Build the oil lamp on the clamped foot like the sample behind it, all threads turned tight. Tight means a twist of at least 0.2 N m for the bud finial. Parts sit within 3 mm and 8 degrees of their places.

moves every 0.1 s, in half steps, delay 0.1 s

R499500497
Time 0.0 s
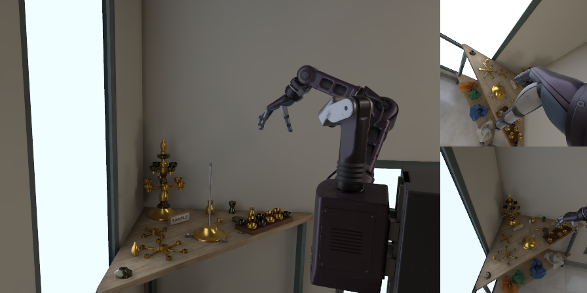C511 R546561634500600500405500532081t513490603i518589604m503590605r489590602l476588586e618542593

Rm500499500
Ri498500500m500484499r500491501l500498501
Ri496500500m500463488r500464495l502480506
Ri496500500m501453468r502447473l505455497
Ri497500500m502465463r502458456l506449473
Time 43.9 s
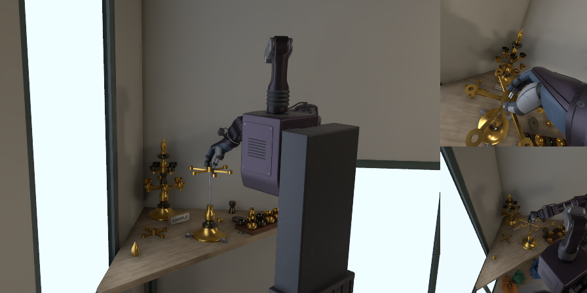C511 R493609677467593482452500588023t513521605i520556606m505556605r492535547l482536542e581560688

R500600494t503529488r499501500
R500598496
R502586496
R502572494e491534496
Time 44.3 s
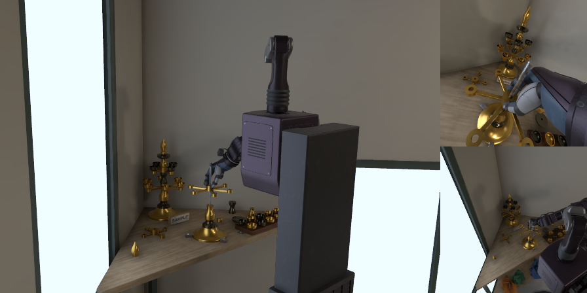C511 R492628677467593482452500588023t513521604i520556606m505556605r491536547l482536542e579571688

R500552494
R500536496t502522493i498488496m499489496
R500520496t501508499i499496499m500496499
R502508496t500499500i500501500m500501500
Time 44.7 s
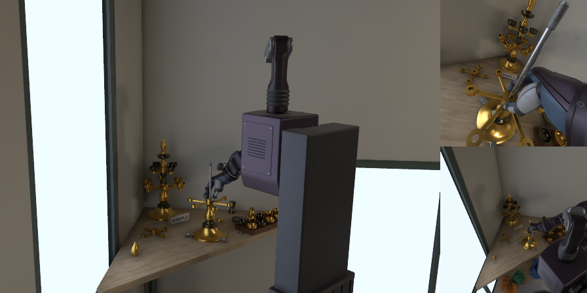C511 R492638677467593482452500588023t513521604i520556606m505557605r491536547l482536542e577574687

Rt500497500i500503500m501503500
R502500496t500496500i500505500m500505500
Rt500488499i500513499m500513500r500498502l500499503
Rt500491500i499511499m500513500r500499503l501497504
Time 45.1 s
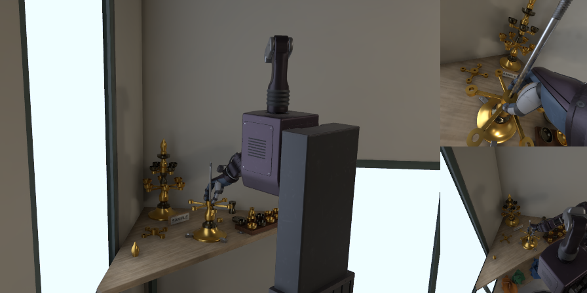C511 R493638676467593482452500588032t512517605i521561606m505561605r491536547l482536543e578574687

Rt500495500i499506500m500512500r500498506l500499503
Rm500507499l501499504
Ri500499500r500500503
R498502499m499500500r500500502l501499503
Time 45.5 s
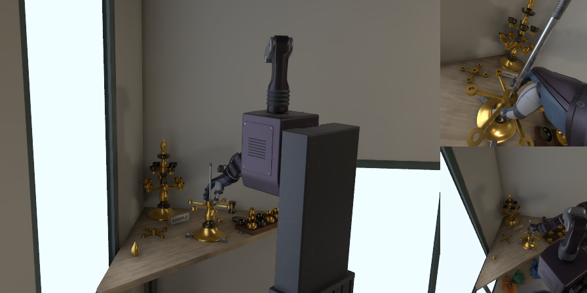C511 R493638676467593482452500588050t512510605i520570606m505575605r491534553l482533547e578575687

Rm500495501r500500502
Rm500494501
Rm500493501l500500501
Rm500494500
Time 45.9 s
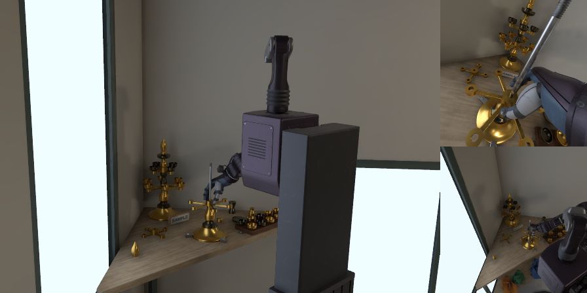C511 R493638677467593482452500588048t512510605i520569605m506571605r491534555l482533550e577575687

hold
hold
hold
R503474499500502500500m499498500
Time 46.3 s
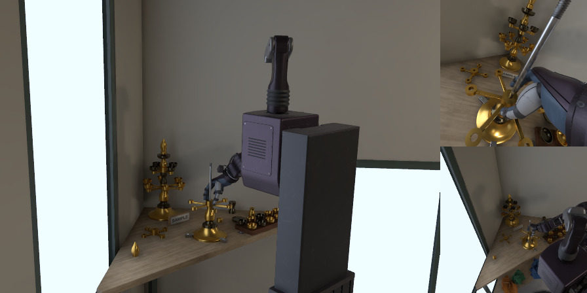C511 R493638677467593483452499588046t512510605i520569605m506568605r491534555l482533550e577575687

R507450503500506500500
R513442510500518500500m500501500
R519458517500530500500m500502500
R531484541500532500500
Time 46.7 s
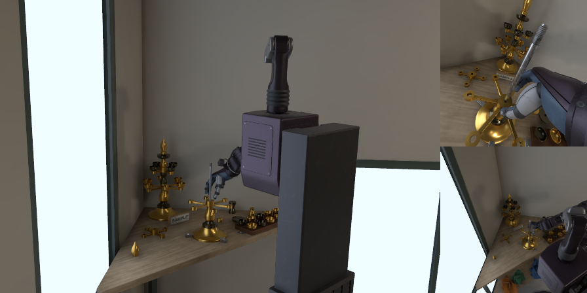C511 R495630678466593485459500591046t512510605i520569605m505567605r491534555l482533550e580571687

R542508565500530500500e540490493
R554524585500528500500m500501500
R556526590500528500500
R552530593501532498500
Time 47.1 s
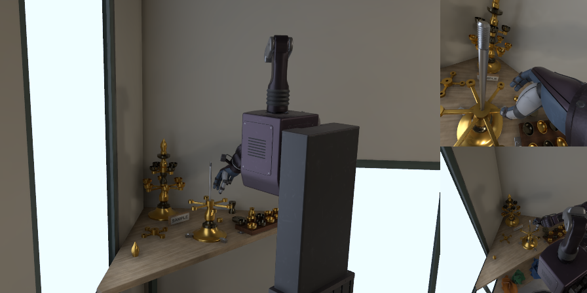C511 R505633694463593493481500598047t512510605i520569605m505568605r491534555l482533550e588570685

R545530594501536498500
R535532594500538500500
R525530592502538501500e488506504
R516530587502540501500e468508509
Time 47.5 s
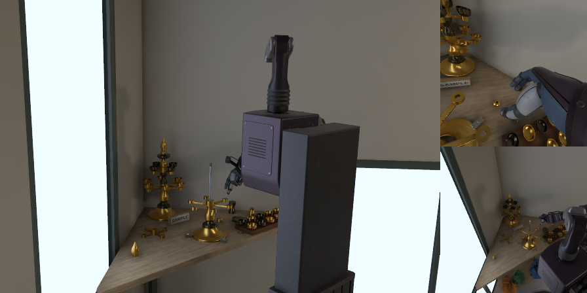C511 R511638711462593500502500600047t512510605i520569605m505569605r491534555l482533550e589571685

R511528584503540499500
R508528581501540498500
R508530581500540500500
R506532574502540501500
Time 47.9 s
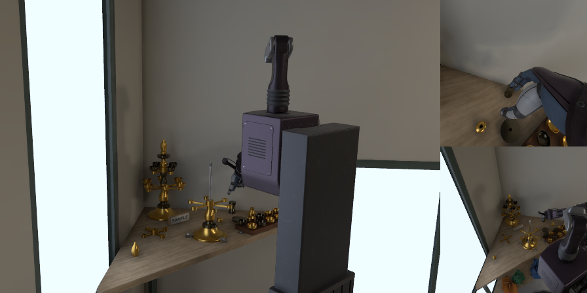C511 R514644728464593510529500596047t512510605i520569605m505569605r491534555l482533550e581575687

R506534565502536501500
R502538542501530498500
R500536522501524498500
R500524504503514499500
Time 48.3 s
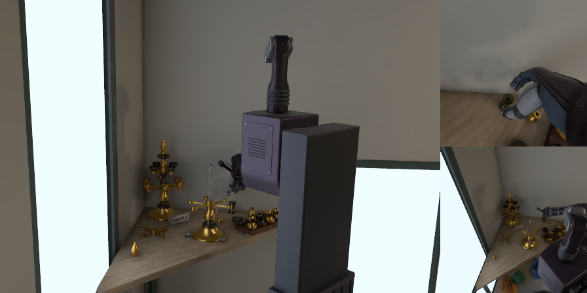C511 R515651740468593518550500587047t512510605i520569605m505569605r491534555l482533550e571580686

R501508498502506501500
hold
hold
hold
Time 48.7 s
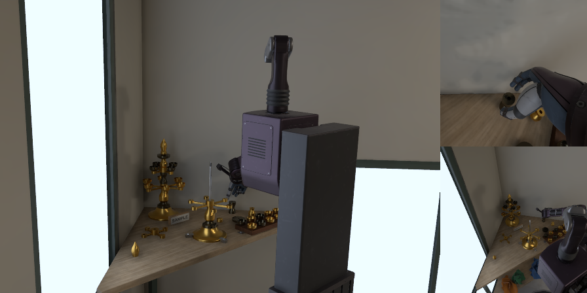C511 R515654741468593520554500584047t512510605i520569605m505569605r491534555l482533550e570581686

hold
hold
R499496497
hold
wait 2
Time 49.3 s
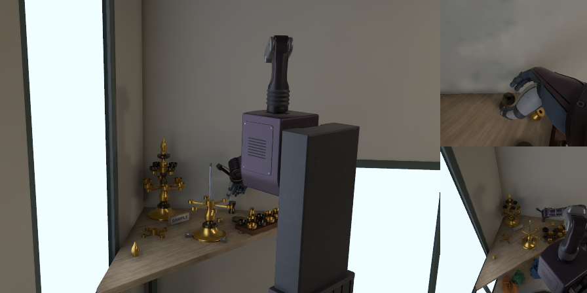C511 R515653741468593520553500585047t512510605i520569605m505569605r491534555l482533550e570581686

R507520505
R512540514500498500500
R510546513e483520495
R504536506t500506500i500494500m500494500
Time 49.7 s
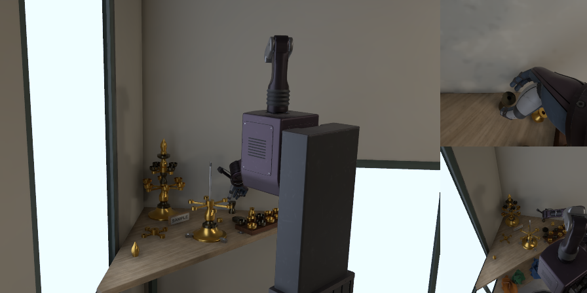C511 R517661743468593520553500585046t512510605i520569605m505568605r491534555l482533550e568584685

R500520500t500512500i500488500m500488500
Rt500512500i500488500m500488500
Rt500511500i500488500m500488500
Rt500505500i500497500m500501500
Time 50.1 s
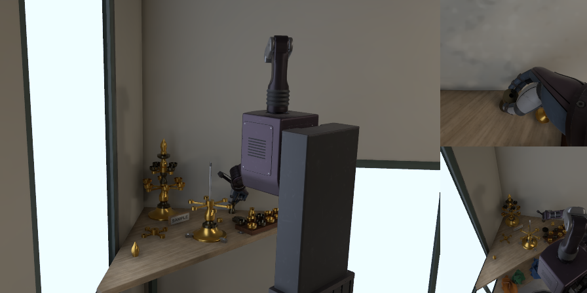C511 R517662743468593520553500585025t512519605i520557606m505557606r491534555l482533550e567585685

Rt501506498i499498499m500498498l500500499
Rt502513496i499495498m500495497r500500497l500500498
Rt502517494i499491497m500491496l501500498
Rm500492497l501501498
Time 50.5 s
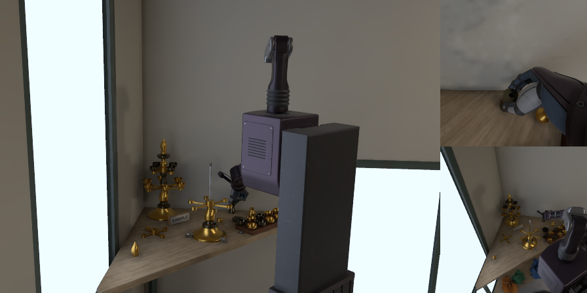C511 R517662743468593520553500585024t513521604i520558605m505557605r491534553l482533548e567585685

R501498498t502517495i498489497m500491497r500500498l501501498
R500480496500498500500r500500498
R499448493500496500500r500500498l500500498
R496420483500488500500
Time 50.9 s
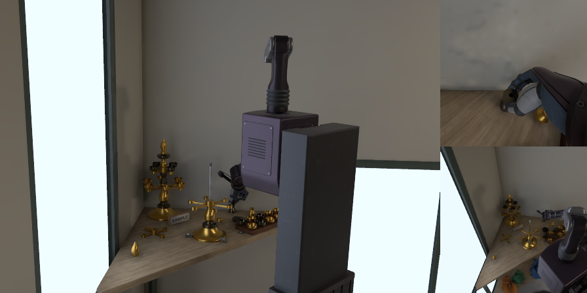C511 R517659743468593519552500586024t512521604i520557605m505557605r491534551l482534546e569583686

R491410468500474500500r500500498l500500498
R485408457500464500500e560446505
R483410452500458500500r500501498l500501498e558446502
R481412451500458500500e553452498
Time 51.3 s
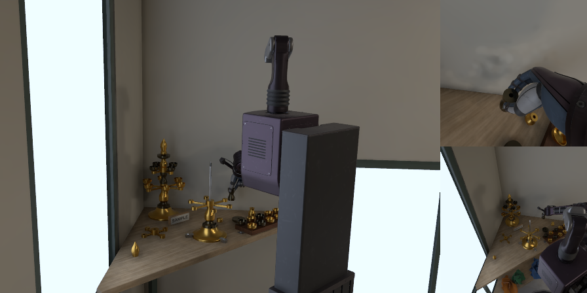C511 R514642736465593513533500594024t512521604i520557605m505557605r492534549l482534544e580573687

R481412451500458500500e550456495
R483412452499458502500
R483412452499458502500m500492498r500501499l500501499
R481410451500458500500
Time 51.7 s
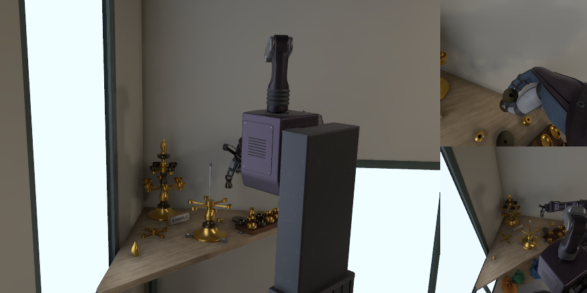C511 R511625727462593502505500600024t512521604i520557605m505557605r492535548l482535543e589565686

R481410451500458500500
R481412451500458500500
R481414451500458500500
R481412451500458500500
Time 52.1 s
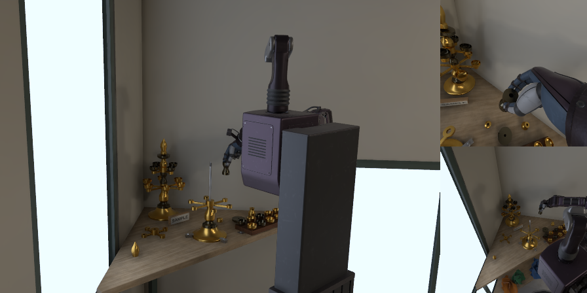C511 R507606716464593491474499596024t512521604i520557605m505557605r492536547l481535542e595560684

R479414450500458500500
R480422449498458499500e509472495
R477432441498458499500e501474498
R475444435500458500500e498478499
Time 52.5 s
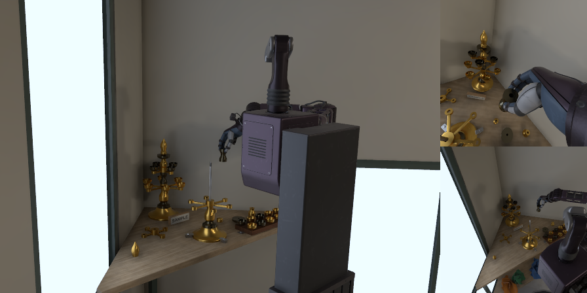C511 R504592707468593482451500587024t512521604i520557605m505557605r492536547l481535542e597554683

R473456430500458500500
R471466423499458502500
R467478417499458502500
R466486415500458500500
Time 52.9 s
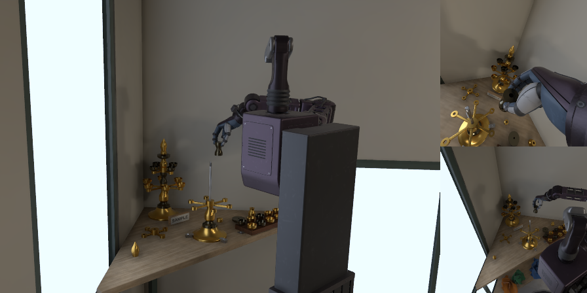C511 R498585690474593473426499567024t512521604i520557605m505557605r492536547l481535542e594552684

R467492417500458500500
R473496428498458499500
R480502449498458499500
R487504469500460500500
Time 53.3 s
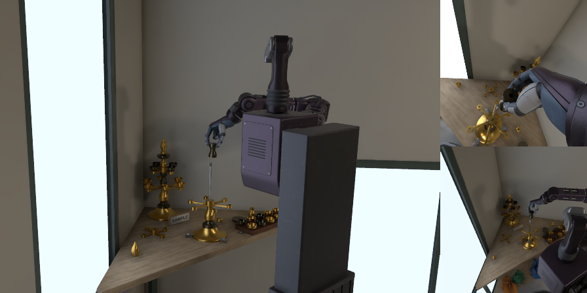C511 R493585678484593466410500544024t512521604i520557605m505557605r492536547l481535542e589552686

R492508484500462500500
R495508491500472500500
R498502495499486502500
hold
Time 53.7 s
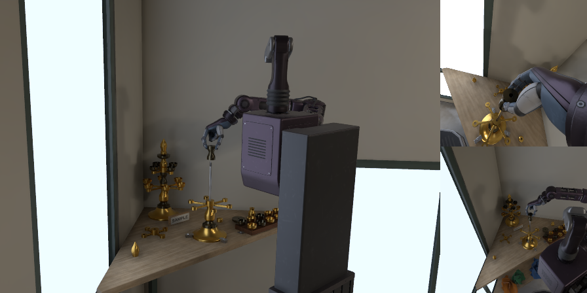C511 R493586677489593464404500529024t512521604i520557605m505557605r492536547l481535542e587553686

R501498498500500500500
hold
hold
hold
hold
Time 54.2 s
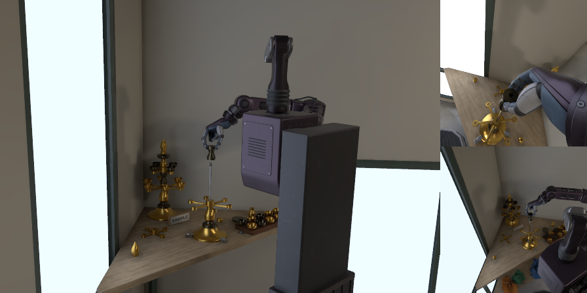C511 R493586677489593464404500529024t512521604i520557605m505557605r492536547l481535542e587553686

R500500496
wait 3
R498508499e503496499
R498516499
R498518499
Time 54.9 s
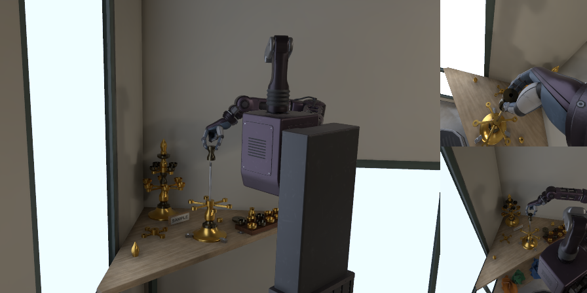C511 R493588677489593464404500529024t512521604i520557605m505557605r492536547l481535542e587553686

R499516497
hold
hold
hold
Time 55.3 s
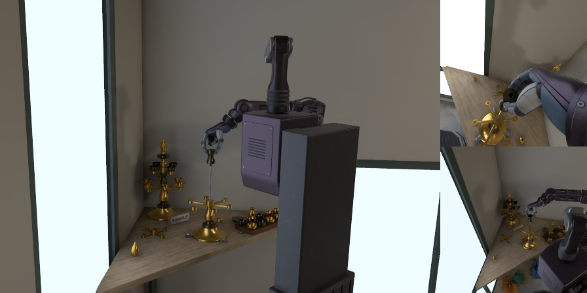C511 R493590677489593464404500529024t512521604i520557605m505557605r492536547l481535542e587553686

R499518497
R500540496
R500566496
R499584497
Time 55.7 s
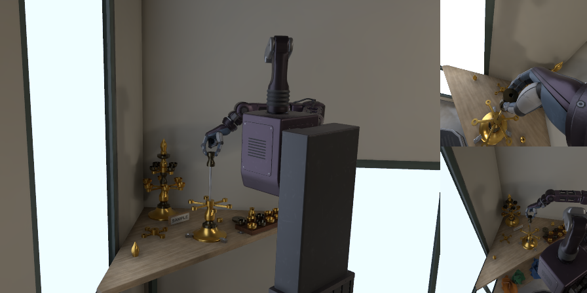C511 R493595677489593464404500529024t512521604i520557605m505557605r492536547l481535542e587556687

R499600497
R499604497
R500596496e493528501
R502584496e487526501
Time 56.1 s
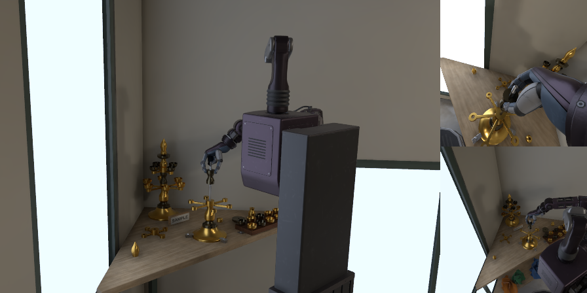C511 R492617677489593464404500529024t512521604i520557605m505557605r492536547l481535542e585563687

R502562496
R500544496t501513497i499492498m500493497
R499522497t500504499i500497499m500498499
Rt500499500i500501500m500501500
